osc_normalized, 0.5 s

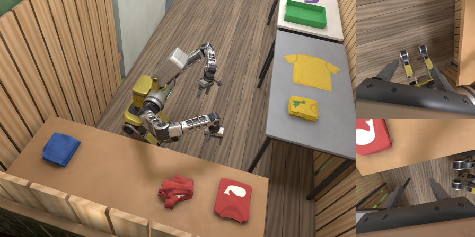R 503 -235 962, 17 0 -99, -98 -5 -17, 69. L 324 97 981, -7 -25 -97, -41 -87 25, 85. Base. Camera 532 -1217 2322, -17 61 -78, 93 35 7

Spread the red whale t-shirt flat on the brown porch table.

[0.000, 0.000, 0.000, 0.000, 0.000, 0.000, -0.26, 0.000, 0.000, 0.000, 0.000, 0.000, 0.000, -0.54, 0.630, 0.000, -0.002]
